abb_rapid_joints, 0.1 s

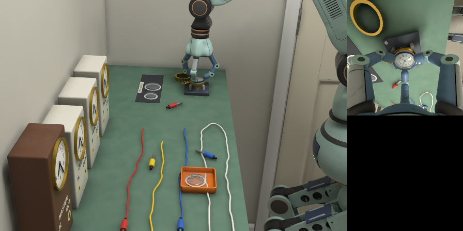R joints -3 14 101 2 53 -149, 457 30 42, 0 4 -100, -87 50 2, 41, tips 0 -31 133, 26 13 133, -22 12 131. Torso joints 152. Base. Camera 138 1488 678, 23 -86 -46, -96 -28 3
MoveAbsJ [-2.7,14.1,101.4,1.8,53.1,-148.7], vmax, fine, tool0;
g_MoveTo 40.7;
Set_thumb [0.0,-31.0,132.9];
Set_index [25.8,13.3,133.1];
Set_middle [-22.0,12.0,131.2];
Set_torso [151.9];
Set_base [0.0,0.0,0.0];

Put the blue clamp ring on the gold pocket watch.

MoveAbsJ [-3.8,14.4,101.4,-0.8,52.8,-146.1], vmax, fine, tool0;
g_MoveTo 25.7;
Set_thumb [0.0,-27.2,131.1];
Set_index [21.4,10.4,131.7];
Set_middle [-19.7,11.5,130.7];
Set_base [-0.2,0.0,0.0];
